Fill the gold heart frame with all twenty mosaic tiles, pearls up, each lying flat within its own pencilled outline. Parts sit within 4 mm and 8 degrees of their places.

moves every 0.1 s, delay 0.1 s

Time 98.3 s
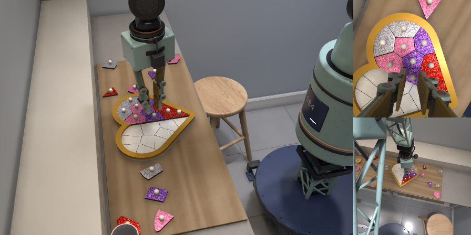C545 R478679447499600500587501549024e537493456

R458498535499519499500
R450500542500522500500
R447500546501524500500
R449502545501523501500
R453506540501521501500
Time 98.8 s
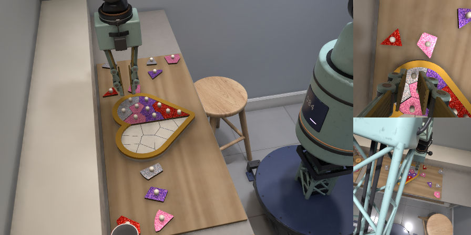C545 R455678467502600499599498515024e528499468

R463510531502517502500
R475515521502511502500
R487518511502506503500
R495518504
R499516500501500502500
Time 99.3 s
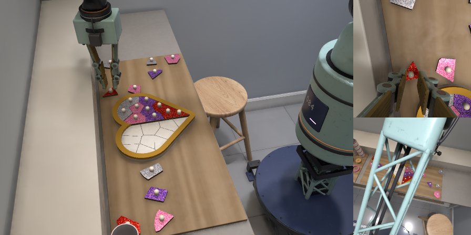C545 R442684479501600499600498493024e518510477

R501512499
R500507500
hold
R500501500
hold
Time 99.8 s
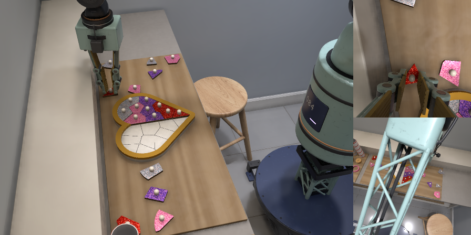C545 R441689479500600500600500493024e515512477

hold
hold
R500500500500500500476
hold
hold
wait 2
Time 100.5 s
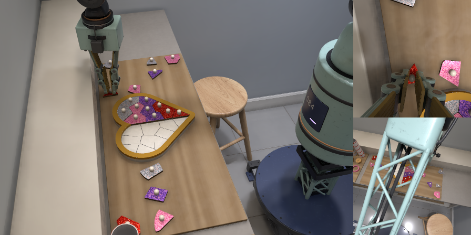C545 R442689479500600500600500493012e515512477

hold
R500499500
R500492500
R500483500
R501476499500499500500
R503475498500496500500
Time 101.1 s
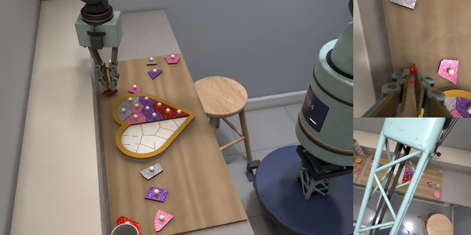C545 R442684479500600500600500493011e517510477

R510479494500486499500
R517484490500475499500
R524492485500465499500
R528497482500458499500
R530500481500454499500
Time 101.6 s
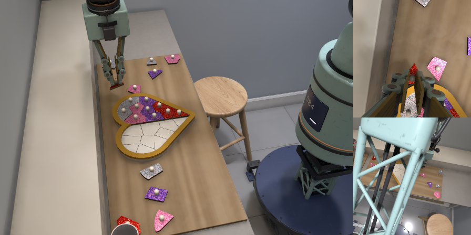C545 R449676474499600500594500533011e525502474

R530500481500454499500
R530500481500455499500
R530500481500455499500
R530500481500455499500
R531500481499454498500
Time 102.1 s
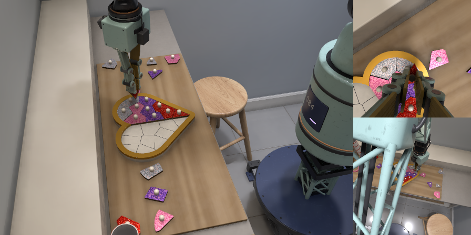C545 R465676464498600501540500592011e532495468

R531500481500454498500
R531499481500453498500
R532500480500453499500
R532501480500453498500
R532500480499453498500
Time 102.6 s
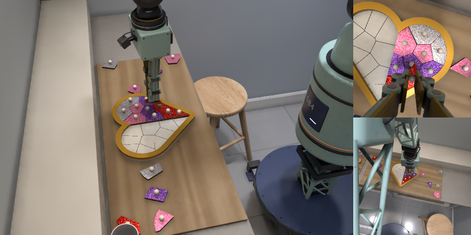C545 R481676454499600501458498591011e540490461

R532500480499452498500
R531502481499453498500
R529503482500456499500
R525505484500462499500
R518505489499474499500
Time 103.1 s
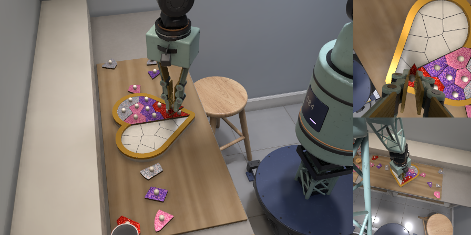C545 R496677444499600501405499531011e546486454

R509505495499486498500
R504504499499495498500
hold
R500501500
hold
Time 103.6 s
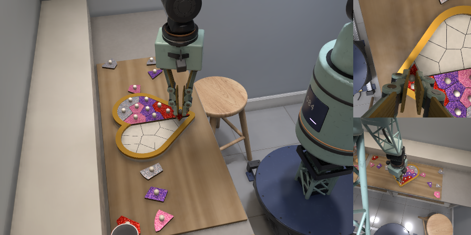C545 R500679442500600500401500512011e546486452

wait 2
R500505500
R500509500
R500512500
R500510500
R500509500
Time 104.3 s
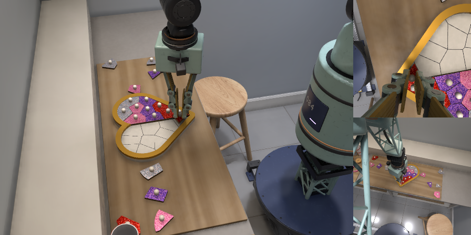C545 R500682442501600500401501512011e543488451

R500507500
R501504501
R502503501
hold
R500502500
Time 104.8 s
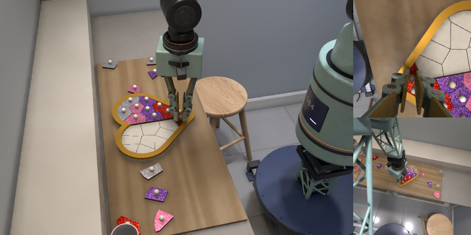C545 R500685442500600500401500512011e541490451

hold
hold
R500501500500500501512
hold
hold
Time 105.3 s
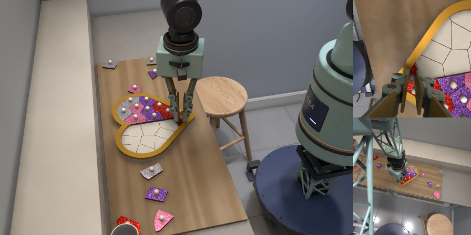C545 R500686442500600500401500512012e540490451

hold
R500499500
R500495500
R500489500
R500485499
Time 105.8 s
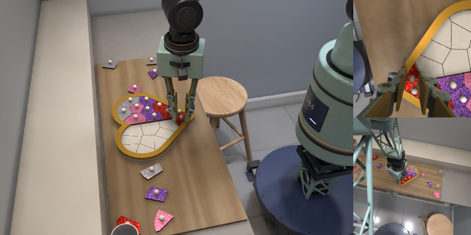C545 R500685442500600500401500512024e541490451

R498485495500501500500
R494488484500504499500
R489490472500508499500
R484495456500512499500
R480499444500515500500
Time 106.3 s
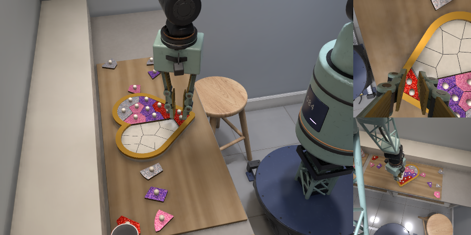C545 R498678436500600500402500518024e546487448

R477501436500517500500
R477501434499518500500
R476500433498518501500
R476501434498518501500
R476501434498518501500
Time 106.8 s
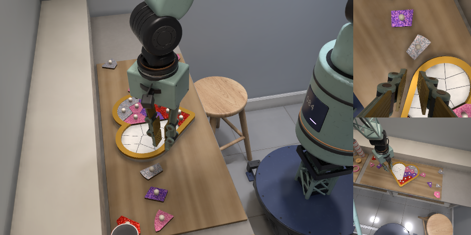C545 R487678405501600502411500546024e543494429

R477501434498518501500
R476500433497518501500
R476501434497517502500
R478505440497516502500
R482508447498514501500
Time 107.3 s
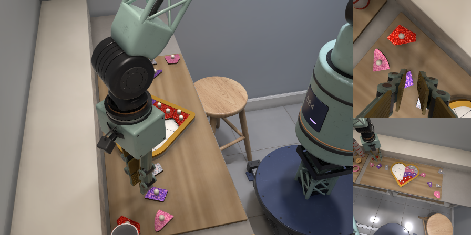C545 R474678372501600502431499572024e540505411

R486513463498510501500
R491517477497506501500
R496518491497503502500
R499518498
R500514501
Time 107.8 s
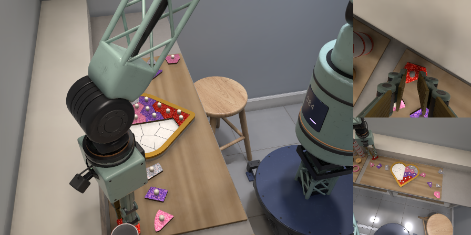C545 R468684354501600502443499582024e535516400

R500510501
R499505500
R500502500
hold
hold
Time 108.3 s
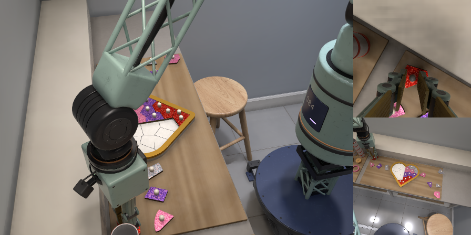C545 R468689354500600500443500582024e534517400

R500500500500500500476
hold
hold
hold
R500499500
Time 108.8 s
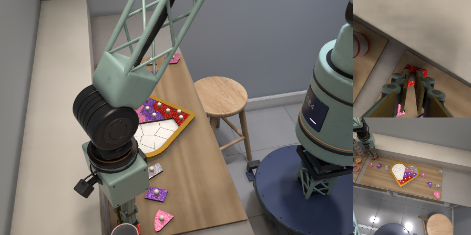C545 R468689354500600500443500582012e534517400

R500492500
R500483500
R500475502500501500500
R501474504500504500500
R503478513500514499500
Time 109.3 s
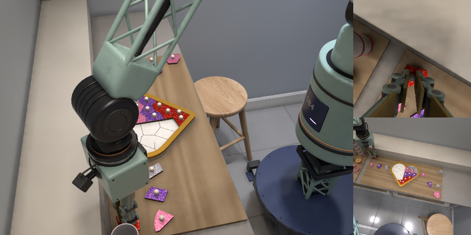C545 R468683355499600500444500583012e536514401

R506485523500525499500
R509493535500536499500
R511498541500542499500
R511500544501546499500
R511499544501547499500
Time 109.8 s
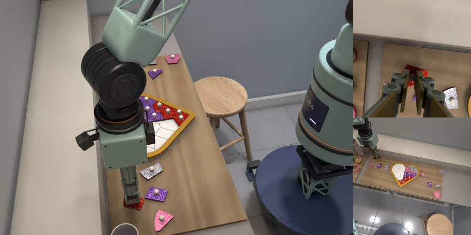C545 R471676368499600499489501599012e540505411

R512499544502547499500
R512500545501547499500
R512500545501547499500
R512500545501547499500
R512500545502547499500
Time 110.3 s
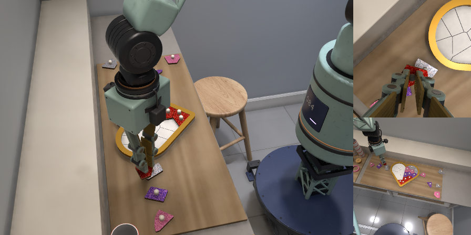C545 R478676390499600498567502574012e542497424

R512500545502548499500
R512500546501548499500
R511500546501549499500
R512500546501549499500
R512501545502549499500
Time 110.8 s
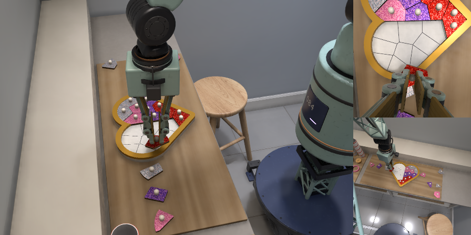C545 R484676414499600498600501496012e543491437

R512502544502546499500
R510503541502542499500
R509505533501535499500
R505506520501522499500
R503505510502511500500
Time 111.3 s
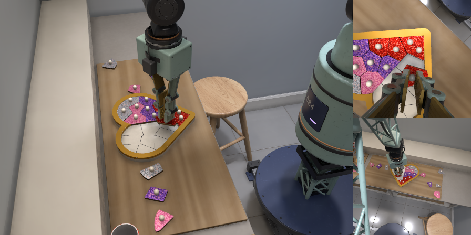C545 R490677435500600499568499427012e544488449

R501504503
R500502501501501500500
hold
hold
hold
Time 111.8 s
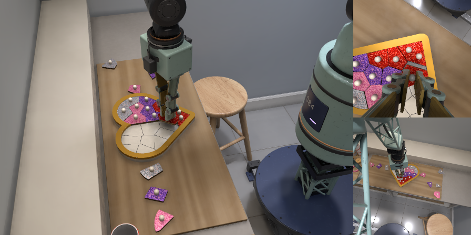C545 R491679438500600500560500420012e542489450

R500505499
R500509499
R500511499
R500510500
R500509500
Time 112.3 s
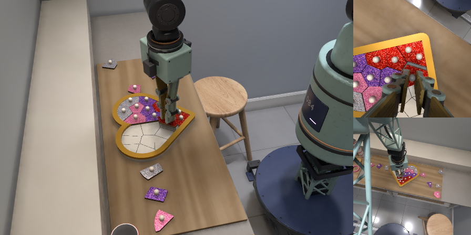C545 R491682437500600500560500420012e540491449

R500507500
R502504500
R502503501
hold
R501502501
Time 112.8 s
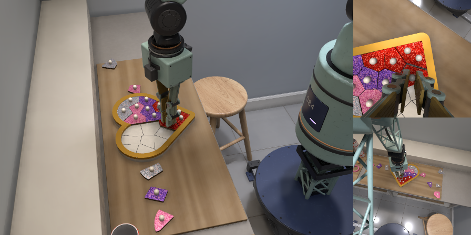C545 R491685437500600500560500420012e538493448

hold
R500501500
hold
hold
R500500500500500500512
hold
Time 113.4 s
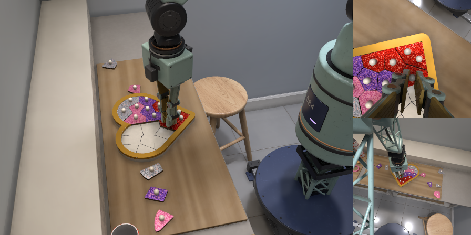C545 R491686438500600500560500420012e538493448

hold
hold
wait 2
R500498500
R500493500
R500487499
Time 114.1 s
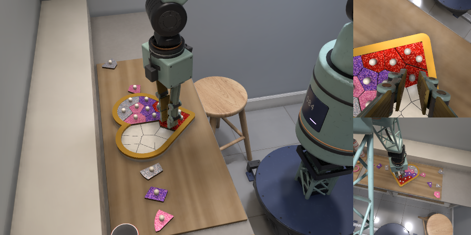C545 R491686438500600500560500420024e538493449

R500484498
R499485490500498500500
R497489479500497500500
R495493463500496500500
R494498450500494499500
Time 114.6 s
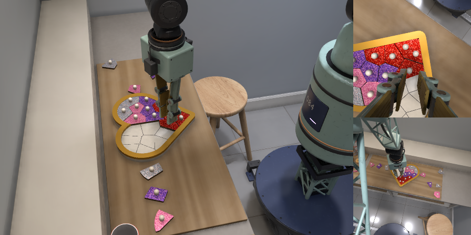C545 R491679434499600500562500421024e543489447

R494500440500493499500
R493501435500492500500
R493500434499492500500
R493500433498492500500
R493502437498493500500
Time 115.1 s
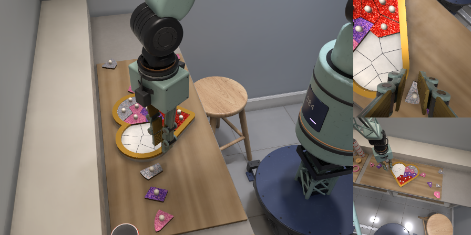C545 R487678404500600502571501430024e544493429

R495505443498493500500
R495510455497494500500
R497514471
R498517485497499501500
R499518494
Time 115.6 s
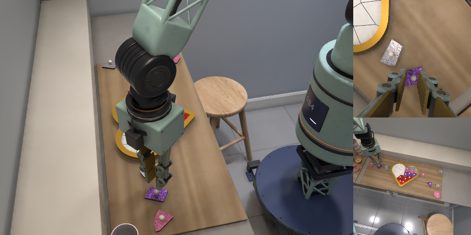C545 R484681378501600502578501437024e542501413

R500516499
R500512501
R500507500
hold
hold
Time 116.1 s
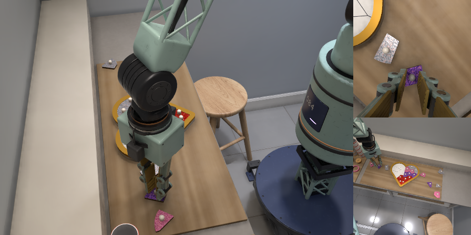C545 R484688377500600500578500438024e539505411

hold
hold
R500500500500499500476
hold
hold
hold
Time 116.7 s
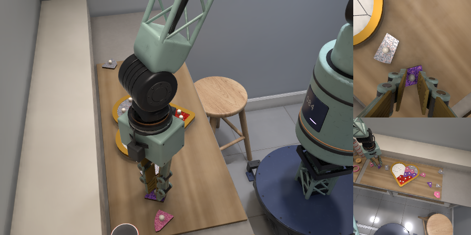C545 R484689377500600500579500438019e539505411

hold
hold
R500496500
R500488500
R500479501
R500474502500498500500
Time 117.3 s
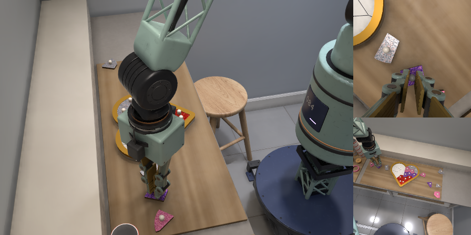C545 R484687377500600500579500438012e540504411

R501476506500492499500
R501482511500482499500
R501490517501472499500
R501496522501465500500
R501499524500462500500
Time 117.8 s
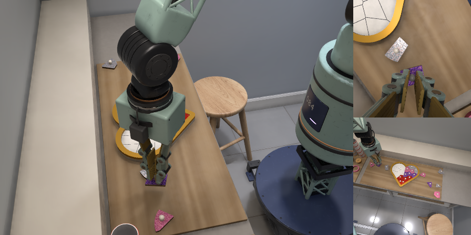C545 R484676381500600500591500459012e545497417

R501499525500461500500
R501500525501461500500
R501500524502461500500
R502500524502461499500
R502500524501460499500
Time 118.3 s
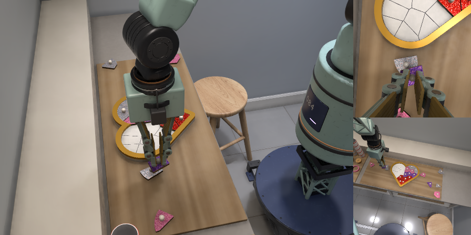C545 R485676393500600499596500527012e545494424

R502500524501460500500
R502500524501461500500
R501499524501461500500
R501500524501461499500
R502501525501461500500
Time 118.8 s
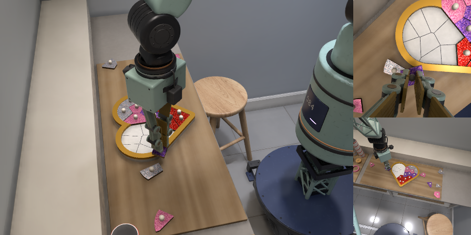C545 R486676406500600500556500583012e545492431

R502500524500461500500
R502500524501461500500
R501500524501461500500
R501501524501461500500
R502502524501462499500
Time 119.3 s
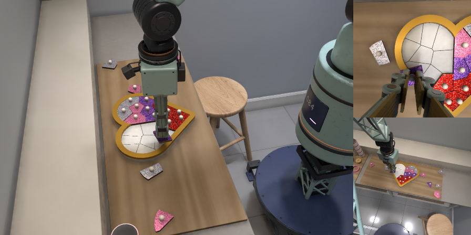C545 R487676418500600500488500599012e544490439

R502504523501463500500
R501505520501468500500
R501504513501478500500
R501504507501489500500
R501503502
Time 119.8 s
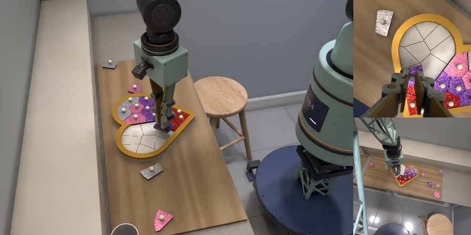C545 R488678429500600500435500576012e543490445

R500502500
hold
hold
R500506500500499500500
R500512500500498500500
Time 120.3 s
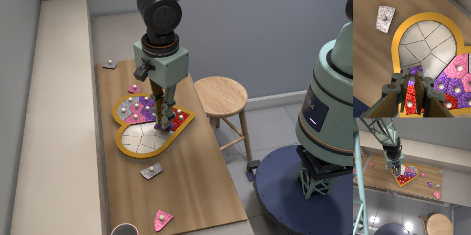C545 R488679429500600500433500574012e542490444

R499515500
R500513500
R501509500
R502505500
R501502500
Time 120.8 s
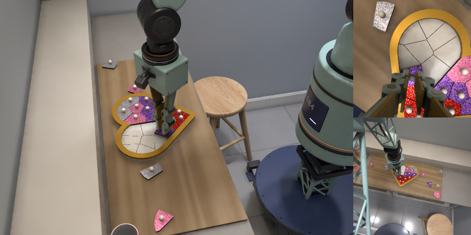C545 R488685429500600501432500573012e538494443

R500502500
hold
hold
R500501500500500500512
hold
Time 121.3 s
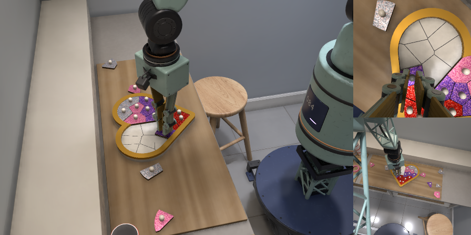C545 R488686429500600500432500573012e537494443

hold
hold
R500499500
R500495500
R500490500
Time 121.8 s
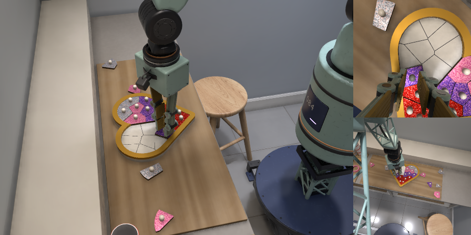C545 R488686429500600500432500573024e537495443

R500485502
R499484505
R497487516
R495492529
R493496545500501500500
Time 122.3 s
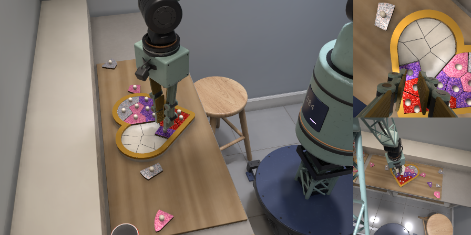C545 R488679432500600500432500573024e542490446

R492498557
R490500565500502500500
R489500568
R489500569501502500500
R490500568
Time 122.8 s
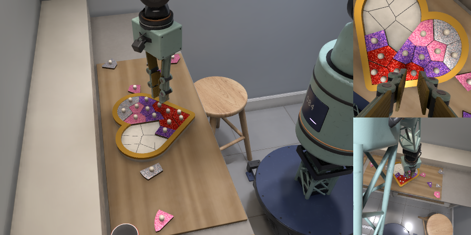C545 R484678461500600498433501574024e540489466

R490501568
R490501567503501500500
R490504562503502500500
R492507554
R495513539
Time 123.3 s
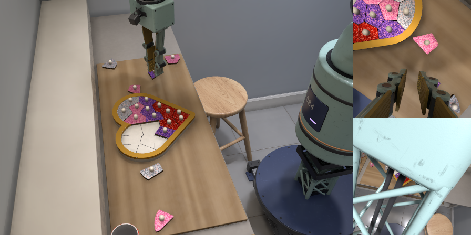C545 R479678494500600498435502576024e537492488

R496516524
R498518510
R500518503
R500514500502501501500
R500509499
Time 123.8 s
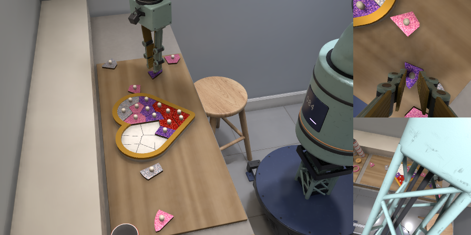C545 R478686506501600499435501576024e532498495

R500505499
hold
hold
hold
hold
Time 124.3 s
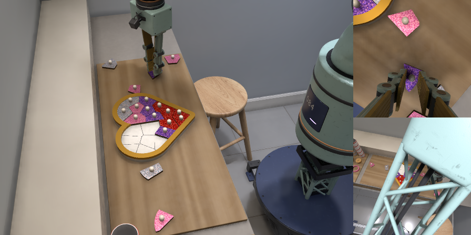C545 R478689506500600500436500577024e530499495

hold
hold
hold
R501500499500500500476
hold
R500500500
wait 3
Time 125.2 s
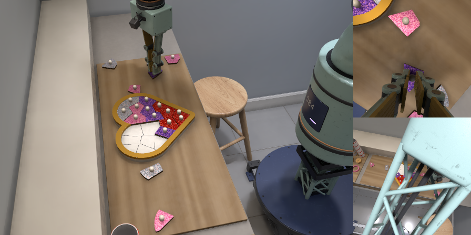C545 R478689506500600500436500577011e530499495

R500496500
R500488500
R500479499
R500474497500501500500
R501476490500508499500
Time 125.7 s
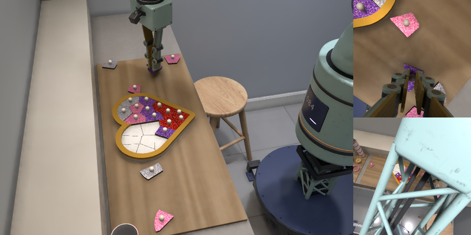C545 R478683506499600500436500577011e533496494

R502482479500518499500
R502489467500526499500
R504495460500531500500
R504499457499534500500
R504500457499535500500
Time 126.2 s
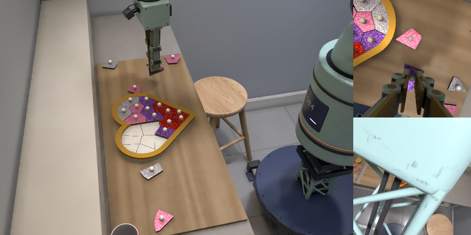C545 R479676491500600501471499596011e539490485

R504500457498535500500
R504500457498535500500
R504500457498535500500
R503500457498535500500
R503500457498535500500
